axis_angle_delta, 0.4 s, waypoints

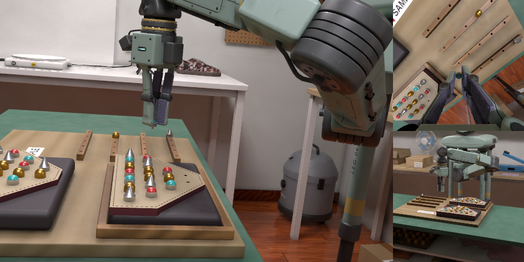R 622 -6 109, 0 -1 -100, -67 -74 0, 13. Camera 671 789 258, -16 -96 -21, -99 15 9

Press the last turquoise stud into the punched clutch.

position: -1.1 9.9 -0.1; rotation: 0.81 0.58 -0.05 0.4; gripper: 0.0
